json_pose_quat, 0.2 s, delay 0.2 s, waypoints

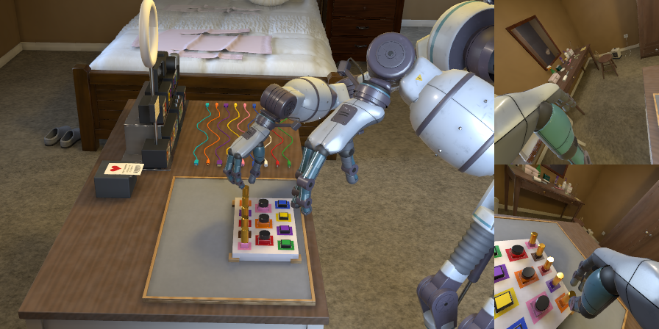R 656 -357 114, 1 0 -100, 99 13 1, 21, tips 21 38 153, 34 79 154, 9 79 154. L 749 258 432, 0 0 -100, -94 -34 0, 119, tips 22 14 152, 30 -130 154, 6 -130 154. Camera 1245 1067 962, -34 -82 -46, -93 38 2
{"right": {"position": [0.656, -0.357, 0.114], "rotation": [0.005, 0.659, 0.752, 0.004], "gripper": 0.021, "thumb": [0.021, 0.038, 0.153], "index": [0.034, 0.079, 0.154], "middle": [0.009, 0.079, 0.154]}, "left": {"position": [0.749, 0.258, 0.432], "rotation": [0.000, -0.819, 0.574, 0.001], "gripper": 0.119, "thumb": [0.022, 0.014, 0.152], "index": [0.030, -0.130, 0.154], "middle": [0.006, -0.130, 0.154]}}

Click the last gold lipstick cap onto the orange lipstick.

{"right": {"position": [0.657, -0.356, 0.123], "rotation": [0.003, 0.659, 0.752, 0.001], "gripper": 0.010, "thumb": [0.021, 0.043, 0.153], "index": [0.034, 0.072, 0.154], "middle": [0.009, 0.071, 0.154]}, "left": {"position": [0.749, 0.257, 0.432], "rotation": [0.000, -0.816, 0.578, -0.002]}}
